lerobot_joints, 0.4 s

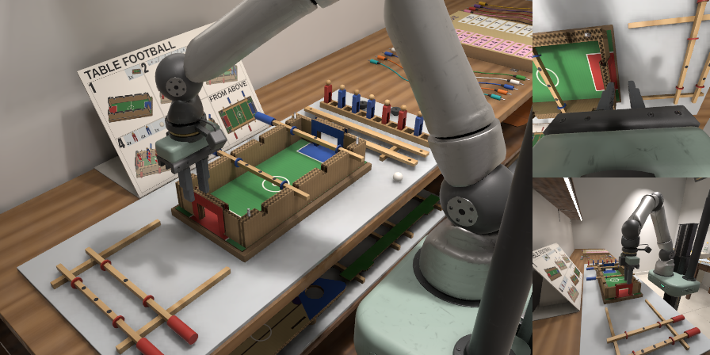R joints 2 24 36 106 -18 56 43, 470 214 135, 0 -1 -100, 2 100 -1, 25. Torso joints 430. Base. Camera -188 711 715, 57 -59 -57, -74 -67 -4
{"j1.pos": 2.4, "j2.pos": 24.4, "j3.pos": 36.2, "j4.pos": 105.8, "j5.pos": -17.6, "j6.pos": 55.7, "j7.pos": 42.9, "grip.pos": 23, "t1.pos": 429.8, "forward.pos": 0.0, "left.pos": 0.0, "turn_left.pos": 0.0}

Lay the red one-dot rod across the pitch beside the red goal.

{"j1.pos": -11.5, "j2.pos": 33.0, "j3.pos": 35.8, "j4.pos": 95.3, "j5.pos": -22.0, "j6.pos": 59.1, "j7.pos": 55.9, "grip.pos": 23, "t1.pos": 431.1, "forward.pos": 0.0, "left.pos": -0.1, "turn_left.pos": 0.0}
